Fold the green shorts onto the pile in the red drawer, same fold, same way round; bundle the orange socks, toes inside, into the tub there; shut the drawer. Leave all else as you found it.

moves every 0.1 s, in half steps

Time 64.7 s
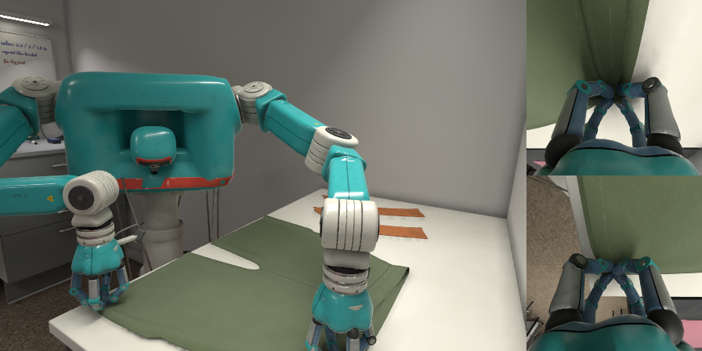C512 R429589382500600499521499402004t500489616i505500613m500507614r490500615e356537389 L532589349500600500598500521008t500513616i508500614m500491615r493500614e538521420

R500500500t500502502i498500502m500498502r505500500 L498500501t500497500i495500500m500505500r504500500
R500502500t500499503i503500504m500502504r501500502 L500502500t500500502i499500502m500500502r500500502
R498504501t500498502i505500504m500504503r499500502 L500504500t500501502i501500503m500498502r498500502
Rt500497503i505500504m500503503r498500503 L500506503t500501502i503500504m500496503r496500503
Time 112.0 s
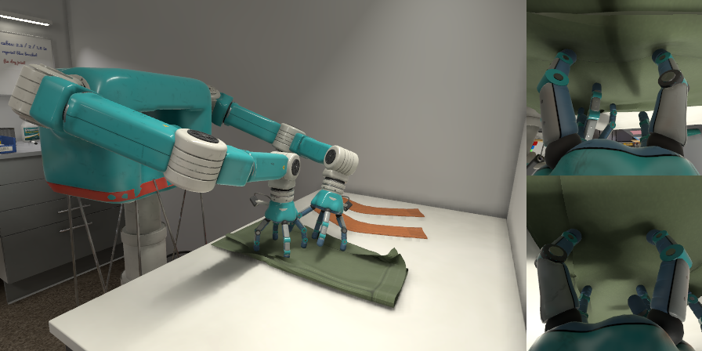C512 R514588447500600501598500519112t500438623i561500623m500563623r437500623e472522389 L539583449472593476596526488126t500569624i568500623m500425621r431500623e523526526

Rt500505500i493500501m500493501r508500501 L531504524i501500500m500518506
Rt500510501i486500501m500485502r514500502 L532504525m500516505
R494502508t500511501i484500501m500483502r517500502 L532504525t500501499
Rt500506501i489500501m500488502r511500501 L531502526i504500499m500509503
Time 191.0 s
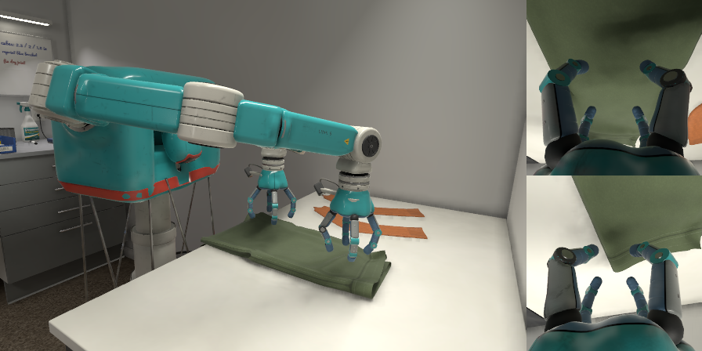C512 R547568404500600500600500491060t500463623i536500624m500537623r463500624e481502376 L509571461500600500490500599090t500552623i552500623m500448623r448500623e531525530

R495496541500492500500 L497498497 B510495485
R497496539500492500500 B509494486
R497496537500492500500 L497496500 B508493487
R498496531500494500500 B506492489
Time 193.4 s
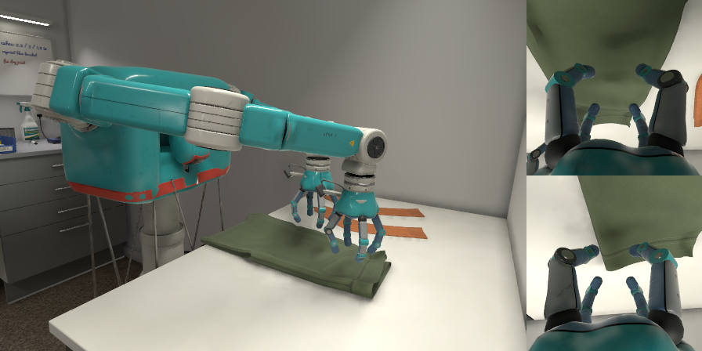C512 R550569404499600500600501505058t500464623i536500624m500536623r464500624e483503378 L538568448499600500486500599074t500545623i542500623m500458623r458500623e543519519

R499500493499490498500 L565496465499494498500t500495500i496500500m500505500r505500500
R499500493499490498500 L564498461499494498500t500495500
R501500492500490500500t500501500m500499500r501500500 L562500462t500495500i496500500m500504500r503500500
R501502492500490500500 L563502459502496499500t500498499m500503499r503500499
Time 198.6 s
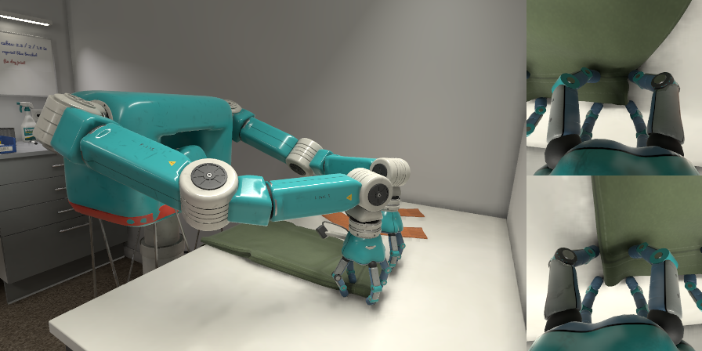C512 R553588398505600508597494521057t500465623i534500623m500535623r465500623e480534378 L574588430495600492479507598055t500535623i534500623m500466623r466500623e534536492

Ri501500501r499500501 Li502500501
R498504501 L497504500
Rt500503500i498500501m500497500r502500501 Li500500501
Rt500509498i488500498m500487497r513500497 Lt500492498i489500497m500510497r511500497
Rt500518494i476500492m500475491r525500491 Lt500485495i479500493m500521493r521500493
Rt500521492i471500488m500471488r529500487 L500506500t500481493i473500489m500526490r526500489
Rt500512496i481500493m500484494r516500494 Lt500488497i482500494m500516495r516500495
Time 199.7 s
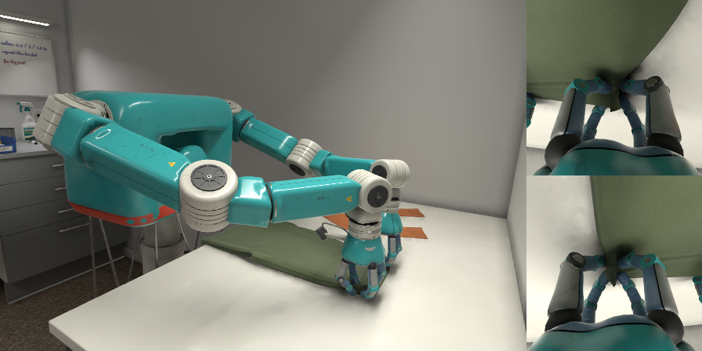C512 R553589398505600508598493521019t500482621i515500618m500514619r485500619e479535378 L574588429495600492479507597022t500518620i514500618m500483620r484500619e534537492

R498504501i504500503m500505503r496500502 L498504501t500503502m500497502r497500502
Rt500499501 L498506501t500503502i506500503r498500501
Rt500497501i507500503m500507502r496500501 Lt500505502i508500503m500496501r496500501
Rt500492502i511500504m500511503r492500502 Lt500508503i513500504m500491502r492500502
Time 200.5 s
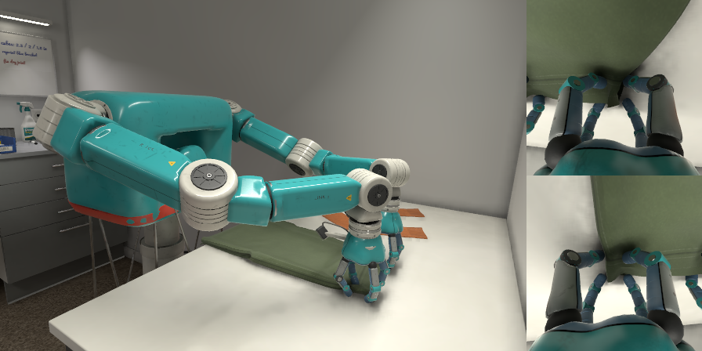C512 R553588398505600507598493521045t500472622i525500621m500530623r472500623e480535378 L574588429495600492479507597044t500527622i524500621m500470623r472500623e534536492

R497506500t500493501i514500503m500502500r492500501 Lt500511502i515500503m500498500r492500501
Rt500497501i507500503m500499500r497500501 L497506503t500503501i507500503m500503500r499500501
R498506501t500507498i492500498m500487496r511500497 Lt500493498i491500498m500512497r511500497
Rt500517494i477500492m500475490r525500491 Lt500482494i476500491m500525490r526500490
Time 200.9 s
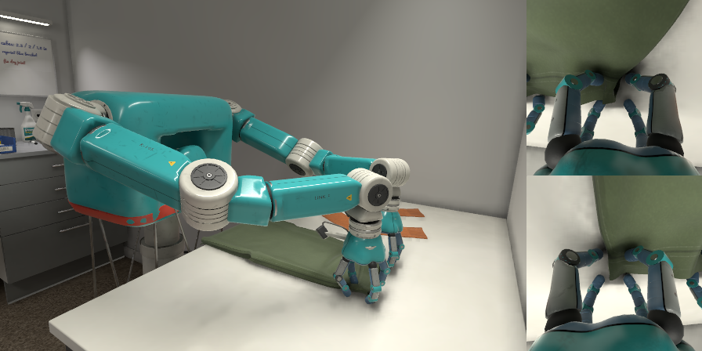C512 R553588398505600508598493521040t500473622i526500621m500526622r473500622e480534378 L573588429495600492479507597039t500527622i526500622m500474622r473500622e534536492

R498504501t500526488i466500482m500465481r536500481 L498506501t500474488i465500481m500534481r536500480
Rt500519491i474500486m500474486r527500486 L501502502t500478488i469500481m500529482r530500482
R499500498t500507499i490500497m500492498r508500498 L500500500t500488495i484500492m500514493r514500494
Rt500500502i498500502m500501503r499500503 Lt500498501i493500499m500505500r504500501
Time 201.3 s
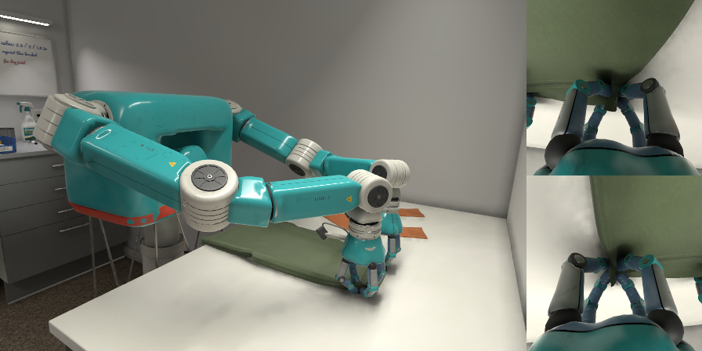C512 R553589398505600508597493521011t500486619i512500617m500510617r490500617e480535378 L574588429495600492479507597007t500511617i510500616m500490616r492500615e533537492

R497504497t500498502i501500503m500504504r496500504 L500504503t500502503i497500502m500501502r499500503
Rt500499502i502500503m500504503r496500503 Lt500502502i500500502m500499502r497500503
Rt500498502i503500503m500505503r496500503 Lt500502502i501500502m500497502r496500503
Ri504500503r497500502 Lt500502502i502500502m500497502r496500502
Rt500497501i505500503m500505502r496500502 Lt500504502i504500503m500496502r495500502
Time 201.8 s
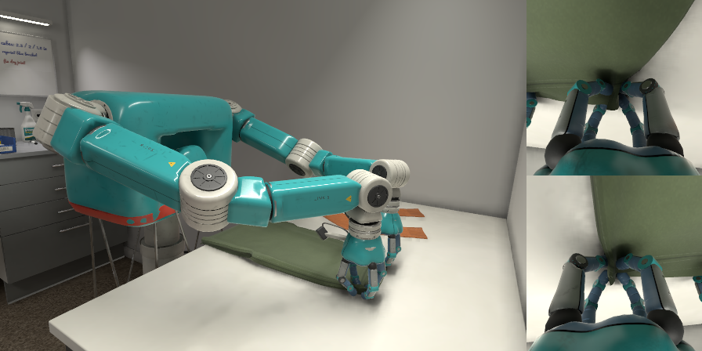C512 R553588398505600508597493521018t500483621i512500619m500515620r485500621e479535378 L574588429495600492479507597014t500514620i511500618m500486620r487500620e533537492

Rt500495502i508500504m500507503r494500502 L498506501t500507503i509500504m500493503r493500503
Rt500494502i510500504m500508503r493500502 Lt500509503i512500505m500492503r491500503
R498506501t500494502i511500505 L497506503t500509503i513500505m500492503
R498506501t500494502i512500505m500507502r494500502 L497506503t500510503i514500505
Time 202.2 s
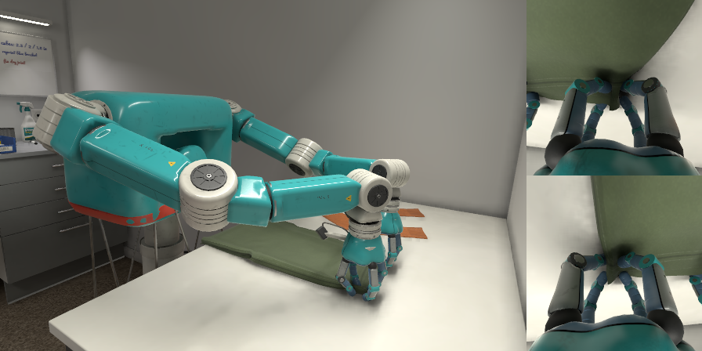C512 R553588398505600507598493521026t500480622i516500620m500520622r480500622e480535378 L574588429495600492479507597026t500518621i515500619m500478623r480500622e533536492

Rt500497501i508500504m500502501r498500501 Lt500505502i509500504m500499500r498500501
R498506501t500503499i500500501m500495498r505500498 L500506503t500499500i500500501m500507497r505500498
Rt500508497i493500498m500487495r512500495 Lt500493497i491500497m500516493r514500494
R498504501t500513494i487500494m500481491r518500491 Lt500487494i483500492m500523488r521500489
Rt500513494i485500492m500481490r518500490 L498504501t500485492i480500488m500523486r522500487
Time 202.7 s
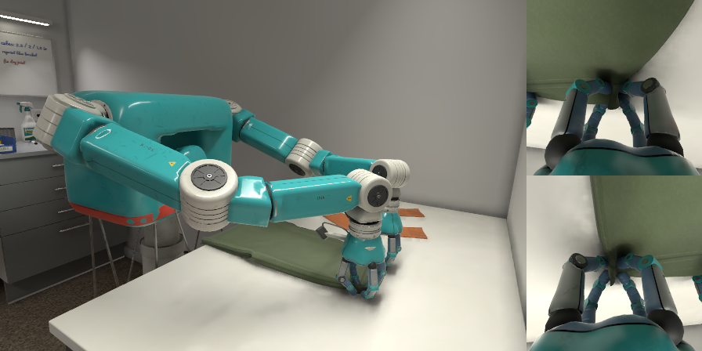C512 R553588398505600508597493521014t500485620i513500619m500512619r488500619e480535378 L574589429495600492479507597011t500513619i511500618m500489618r489500618e533537492

Rt500516491i479500487m500479486r521500487 Lt500484491i478500485m500522485r521500485
R497504497t500513493i481500489m500482489r517500490 L500504503t500487492i480500487m500519487r518500488
Rt500511494i482500490m500484490r515500491 Lt500489494i482500490m500517490r515500491
R497504497t500509496i485500493m500486493r513500494 L500504503t500492496i484500492m500514492r513500493
Rt500507496i487500494m500489494r510500495 L500506503t500493497i486500494m500512494r511500495
R499506498t500509495i485500492m500486492r513500493 Lt500490495i483500491m500516491r514500492
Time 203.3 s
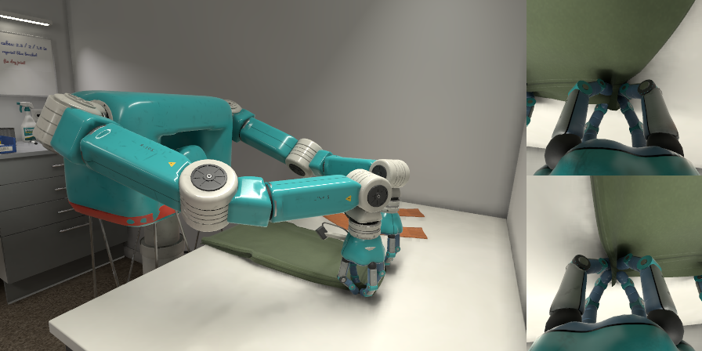C512 R553588398505600508597493521009t500488620i512500619m500511619r490500619e479535378 L574588429495600492479507597007t500511619i510500618m500490618r491500618e533537492

Rt500515491i477500486m500479486r520500487 Lt500486491i478500486m500521486r519500487
Rt500517489i474500482m500476482r523500483 L500506503t500484489i475500483m500524483r522500484
R497506497t500519487i472500480m500474480r525500481 Lt500482488i473500481m500526481r524500482
Ri472500479m500473479r526500480 Li473500480m500526480
Rt500519487 Lt500482487i473500479r524500481
L500506503i472500479r525500481
R497504497 L500504503
hold
R497506497 L500506503
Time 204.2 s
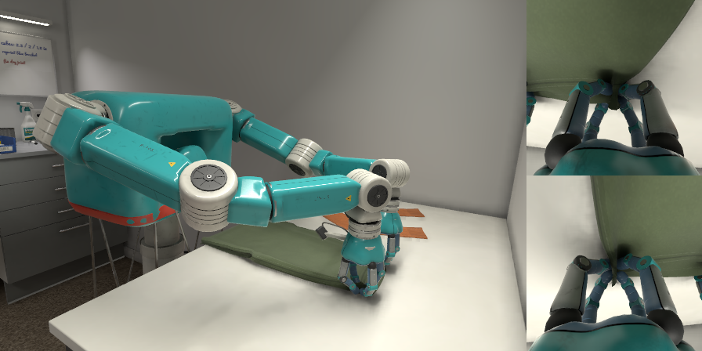C512 R553588398505600508597493521007t500489620i512500619m500510619r491500618e479535378 L574588429495600491479507597006t500510619i510500619m500491619r492500618e534537492

hold
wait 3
R497504497498500501500 L500504503503500500500
R497500497497500503500 L500500503503500497500
R497496500494500502500 L497496503503500495500
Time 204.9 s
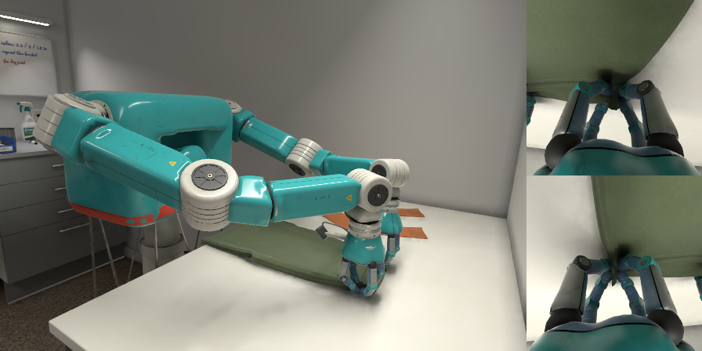C512 R553588398505600507597494522007t500489620i512500619m500510619r491500618e480535378 L573588429496600493479506598006t500510619i510500619m500491619r492500618e533536492

R497490500493502501500 L495492504505500493500
R494482500490502501500i471500479 L494484505506498492500m500526479
R491476502487502500500 L491478505507498489500
R490472506486500496500 L491472508502500487500t500482487
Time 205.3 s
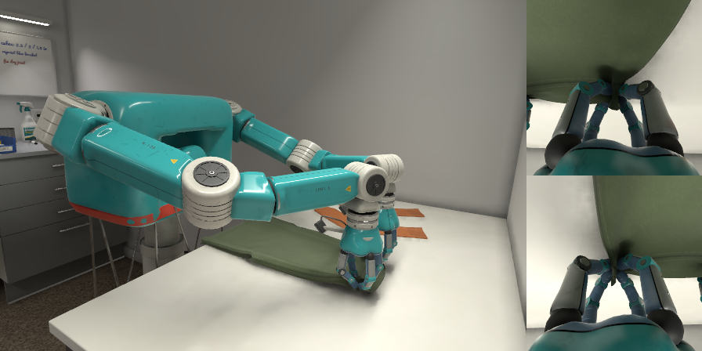C512 R552585399505600499598496521006t500490620i512500619m500510619r491500618e480533378 L572585430503600497479504598005t500510619i510500619m500491619r493500618e534537494

R487468506488500492500 L488466510498500486500
R481464508491500489500 L484462511495500485500
R476462512491502487500 L480462514494500487500r524500480
R475462514491502487500 L477462517491500487500m500526479
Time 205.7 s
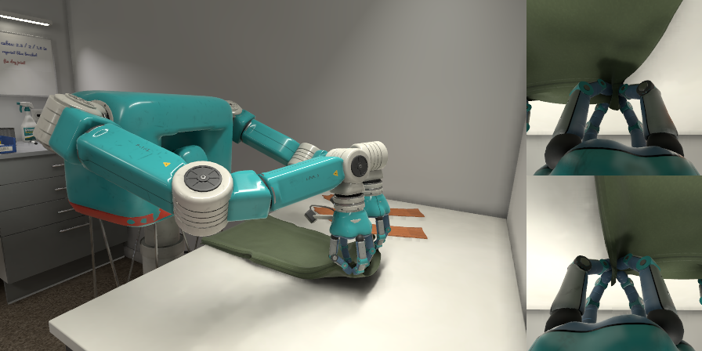C512 R549578401513599492597489521006t500490620i512500619m500510619r491500618e478534373 L569578432513599492480510597005t500510619i510500619m500491619r493500618e536541500

R473462515491500487500 L474462519490500485500
R472464516491500487500 L474462519491498487500
R470464515491500487500 L474462519491498487500
R472464516491500487500 L473462521492500488500
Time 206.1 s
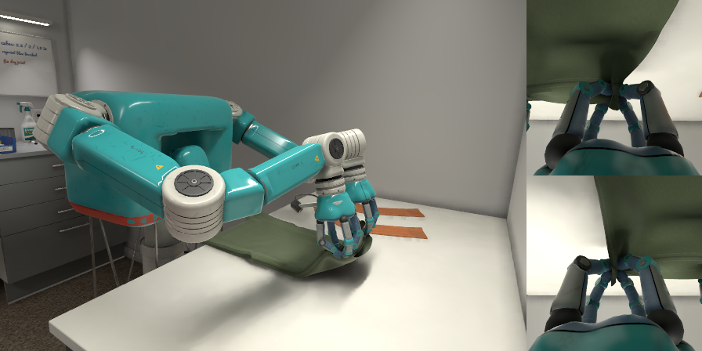C512 R544570404523596485595480523006t500490620i512500619m500510619r491500618e475535369 L564571435523596486481519596005t500510619i510500619m500491619r493500618e537544508

R470464518490500488500 L471462522492500488500
R467466520491500489500e497482484 L470464520491500487500e510496533
R467468517494500490500e500472482 L470466520492500488500e514484535
R479478510496500493500e500480487 L480476514496500493500e511488522
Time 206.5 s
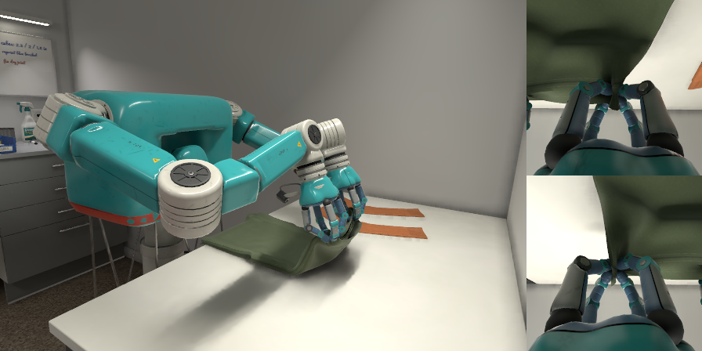C512 R538564408532593480593474524006t500490620i512500619m500510619r491500618e475532366 L558564439531593480483526595005t500510619i510500619m500491619r493500618e538544515

hold
hold
hold
hold
hold
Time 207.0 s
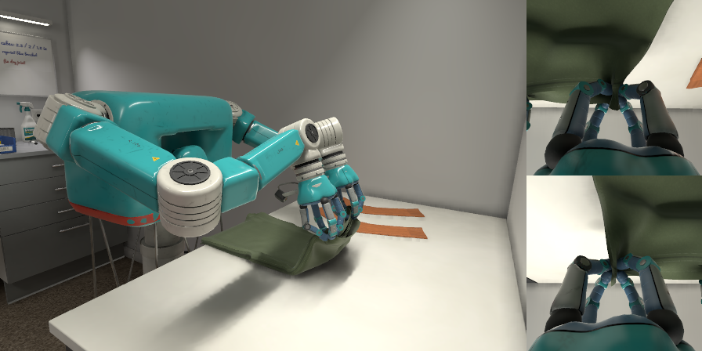C512 R538564408532593480593473524006t500490620i512500619m500510619r491500618e475532365 L557564439532593480483526595005t500510619i510500619m500491619r493500618e539543516

R494492502499500498500 L495490504499500498500
R490486506497500497500e503482495 L491486505498500494500e508486512
R482478510495502494500e505468490 L485478510495500491500e513476521
R478472514492502491500e505462490 L478470514494500490500e516470525
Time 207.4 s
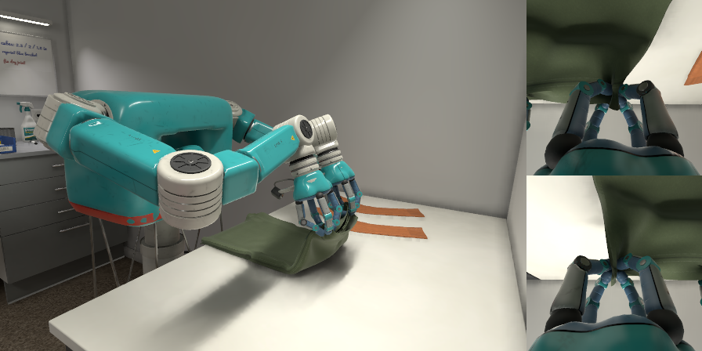C512 R535561410535591477592470524006t500490620i512500619m500510619r491500618e475528364 L555561440536591478484529594005t500510619i510500619m500491619r493500618e540541518

R475468516492500488500e506458492 L472466516494502490500e516470525
R472466519492500488500e508456493 L470464518492502488500e515468527
R469466519492500488500e509454498 L469466519492500488500e515466527
R469466522492500488500e508452501 L467466520491500489500e514462525
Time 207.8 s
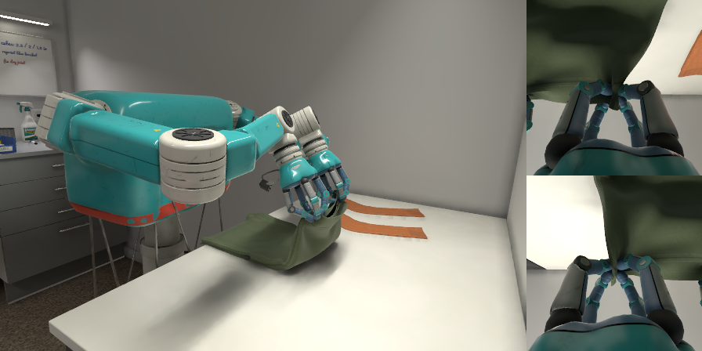C512 R530554413543586472589464526006t500490620i512500619m500510619r491500618e477519363 L549554444544586472487536592005t500510619i510500619m500491619r493500618e544534524

R469468522492500488500e510452505 L467468520491500487500e511464522
R469468522492500488500e511450509 L467468520491500487500e507476518
R466470521492500488500e510450512 L467470520492500488500e507476515
R466470521492500488500e509448516 L466470519492500488500e509466511
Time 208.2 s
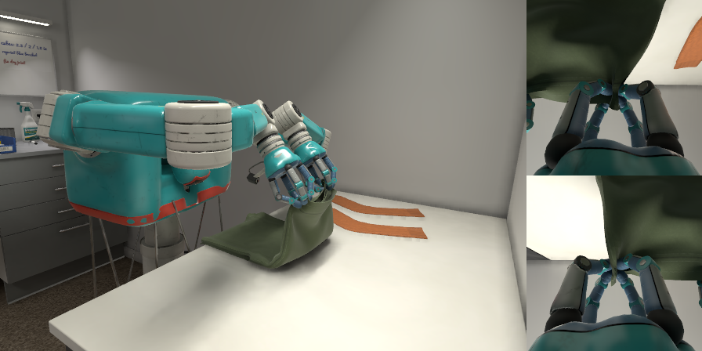C512 R523548418551579467586457529006t500490620i512500619m500510619r491500618e479508364 L543548448552579467491543590005t500510619i510500619m500491619r493500618e546527528

R466472521492500488500e510448521 L464472520492500488500e509458511
R466472521492500488500e509448526 L464474523492502488500e508456512
R469474522492500488500e509448529 L469476522492500488500e508456509
R470478520492500491500e508450530 L470478518494500490500e506460500
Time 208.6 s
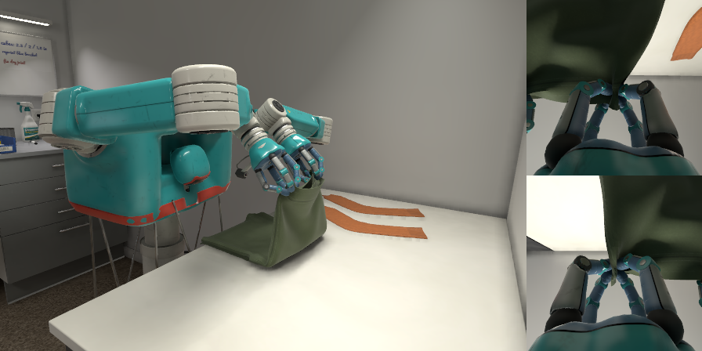C512 R517543422558572462581451532006t500490620i512500619m500510619r491500618e481496370 L536543453558572462496549587005t500510619i510500619m500491619r493500618e548518530

R478484514495500494500e504460526 L476484512496500493500e503468495
R484488509496500495500r526500480e502472517 L485490510499500496500e503476500
Re502488509 L494494505499500498500e501488502
hold
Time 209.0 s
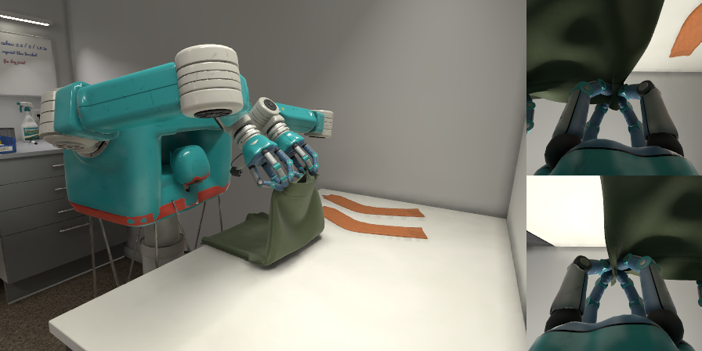C512 R514541424560569460580450533006t500490620i512500619m500510619r491500619e481490373 L534541454560569461497551586005t500510619i510500619m500491619r493500618e548512529

Ri471500478
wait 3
Lt500481487
hold
hold
Lm500527479
hold
hold
Lr524500480
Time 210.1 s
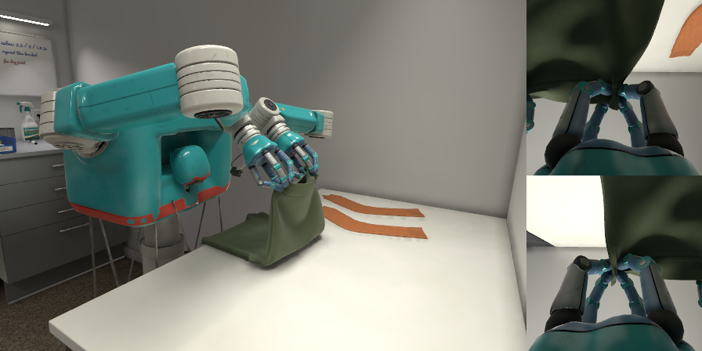C512 R514541424560570460580450533006t500490620i512500619m500510619r491500619e481490373 L534541454560570461497551586005t500510620i509500619m500491619r493500618e548513529

R500498500 L500496500 B499500500
R502498499 L502496499 B498500500
R503496497 L503496497 B497500501
R505496496 L505498496 B496500501
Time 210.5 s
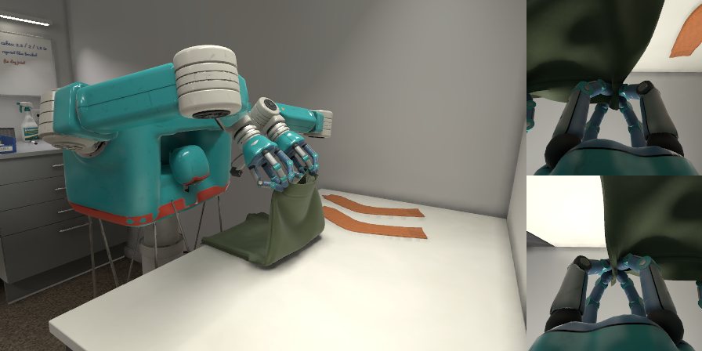C512 R514541424560570460580450533006t500490620i512500619m500510619r491500619e480490373 L534541454560570461497551586005t500510620i509500619m500491619r493500618e547513530

R506496498 L506498498 B496500501
R507498496 L507498496 B495500502
R510498497 L509496495 B494500502
R510496494 L509496495 B493500502
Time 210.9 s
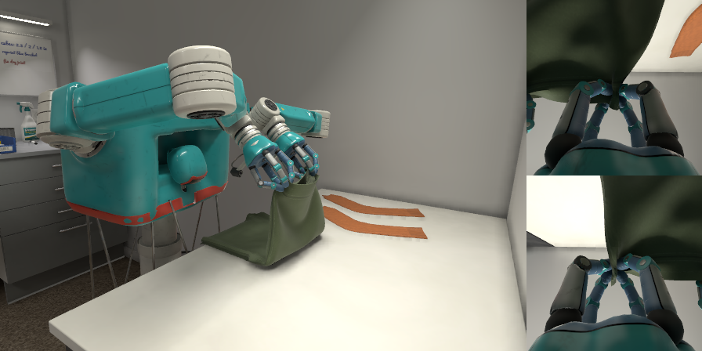C512 R514541424560570461580450533006t500490620i512500619m500510619r491500619e478490373 L534541454560570461497551586005t500510620i509500619m500491619r493500618e545513531

R510496494 L512496495 B492500502
R512498492 L513498494 B492500503
R513496494 L515498493 B491500503
R515496493500502500500 L516498491 B490500502
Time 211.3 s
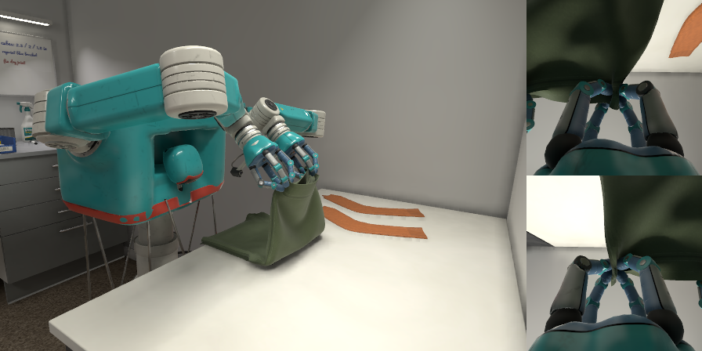C512 R515541424560570461580450533006t500490620i512500619m500510619r491500619e475490374 L534541454560570461496551586005t500510620i509500619m500491619r493500618e542513534

R513496491 L515496490500502497500 B490500501
R516496489 L516496489t500480486 B489500502
R521498487 L521496487 B488500503
R518496490 L519496489 B488500502
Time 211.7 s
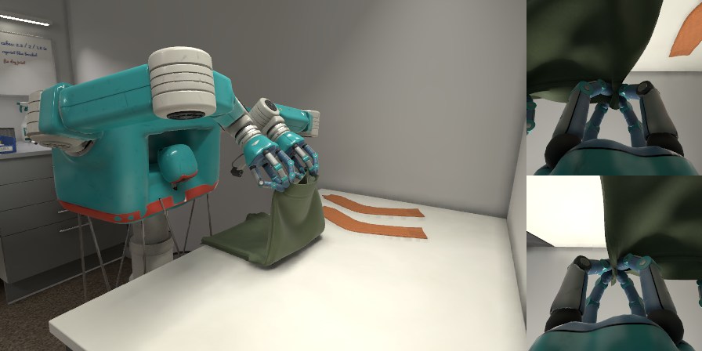C512 R515541424560570461580450533006t500490620i512500619m500510619r491500619e470491374 L534541454561569461497551586005t500510620i509500619m500491619r493500618e537513537

R518496490 L519496489i472500478 B488501502
R521496487502502499500 L522498486500502500500t500480485r525500479 B487501502
R522498486 L524498485 B486501503
R524496488 L524496488 B485501504
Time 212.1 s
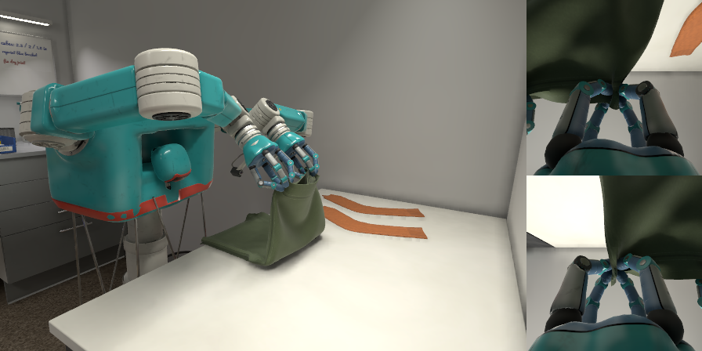C512 R514541424560570461580449532006t500490620i512500619m500510619r491500619e465491375 L534541454561569461497551586005t500510620i509500619m500491619r493500618e531513540

R522496489 L522494489 B485501504
R522496486e497496497 L524496488 B485501504
R525498484 L527498485 B485501505
R527498485 L528498484i471500478 B484501505
